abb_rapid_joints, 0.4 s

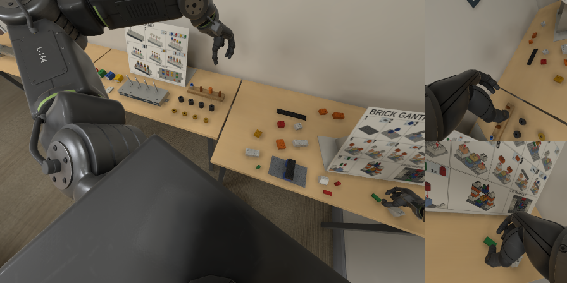R joints 80 59 -122 68 89 -16 33, 572 -448 821, -2 16 -99, 97 -22 -5, 16, tips 14 19 91, 14 59 92, 5 37 62, -8 34 55, -18 33 50. L joints 129 73 -121 114 84 -60 33, 511 309 1126, 0 0 -100, -98 18 0, 45, tips 12 -10 104, 20 -68 105, 5 -68 105, -8 -34 55, -18 -33 50. Torso joints 764. Base. Camera 105 39 1416, 38 29 -88, 61 -79 0
T_ROB_R: MoveAbsJ [80.0,59.2,-121.6,67.8,89.1,-16.5,32.6], vmax, fine, tool0;
T_ROB_R: g_MoveTo 16.3;
T_ROB_R: Set_thumb [13.9,19.2,90.8];
T_ROB_R: Set_index [13.9,59.4,91.9];
T_ROB_R: Set_middle [5.3,36.9,62.4];
T_ROB_R: Set_ring [-8.3,33.6,55.2];
T_ROB_R: Set_little [-18.2,33.1,49.8];
T_ROB_L: MoveAbsJ [129.5,72.7,-120.9,113.6,84.0,-59.7,32.6], vmax, fine, tool0;
T_ROB_L: g_MoveTo 44.6;
T_ROB_L: Set_thumb [12.3,-10.5,104.5];
T_ROB_L: Set_index [19.9,-67.7,104.8];
T_ROB_L: Set_middle [5.3,-67.5,104.9];
T_ROB_L: Set_ring [-8.3,-34.2,55.1];
T_ROB_L: Set_little [-18.0,-33.0,50.0];
Set_torso [764.3];
Set_base [0.0,0.0,0.0];

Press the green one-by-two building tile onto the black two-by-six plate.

T_ROB_R: MoveAbsJ [76.6,57.3,-120.0,64.7,81.7,-15.8,42.7], vmax, fine, tool0;
T_ROB_R: g_MoveTo 16.7;
T_ROB_R: Set_thumb [14.3,19.1,90.2];
T_ROB_R: Set_index [14.4,60.0,91.2];
T_ROB_R: Set_middle [5.3,36.9,62.5];
T_ROB_R: Set_ring [-8.3,33.8,54.8];
T_ROB_R: Set_little [-17.8,33.1,49.4];
T_ROB_L: MoveAbsJ [129.4,72.8,-120.9,113.6,84.0,-59.7,32.6], vmax, fine, tool0;
T_ROB_L: g_MoveTo 44.8;
T_ROB_L: Set_thumb [12.1,-10.5,104.5];
T_ROB_L: Set_index [19.9,-67.9,104.8];
T_ROB_L: Set_middle [5.2,-67.9,104.9];
T_ROB_L: Set_little [-17.3,-33.1,49.6];
Set_base [0.1,0.0,0.0];
